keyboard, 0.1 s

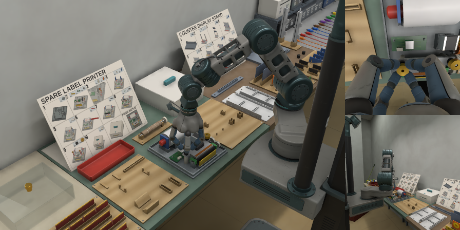R 70 1045 1279, 0 100 1, 100 0 -1, 21, tips 0 -21 157, 21 0 157, 0 19 157, -19 0 156. Base. Camera 1130, 1 58 82, 100 -2 0

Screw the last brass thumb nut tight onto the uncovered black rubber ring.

> a1 f2 x15 ring 0 1 0
